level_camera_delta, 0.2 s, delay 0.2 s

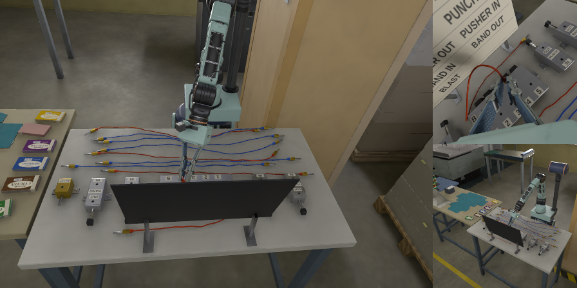R -38 746 636, -17 82 -55, -92 8 39, 11. Base. Camera 1809, 6 68 73, 100 -9 0

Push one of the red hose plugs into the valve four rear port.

R500510501499500501489 B500500500
